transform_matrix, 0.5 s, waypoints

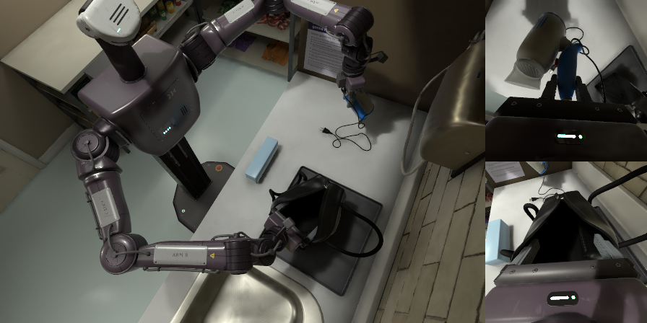R 624 6 1063, 13 83 -54, 99 -16 0, 110. L 546 435 1129, 15 -6 -99, 67 -73 15, 33. Base. Camera 690 -219 1907, -36 29 -89, 79 60 -12
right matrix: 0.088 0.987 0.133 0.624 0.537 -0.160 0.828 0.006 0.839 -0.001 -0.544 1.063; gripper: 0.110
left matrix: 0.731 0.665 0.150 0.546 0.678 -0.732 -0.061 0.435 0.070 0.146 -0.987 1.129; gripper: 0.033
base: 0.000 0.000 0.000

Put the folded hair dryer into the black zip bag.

right matrix: 0.087 0.987 0.133 0.623 0.537 -0.159 0.829 0.006 0.839 -0.001 -0.544 1.063
left matrix: 0.310 0.920 0.239 0.553 0.951 -0.304 -0.062 0.386 0.015 0.247 -0.969 1.168; gripper: 0.011
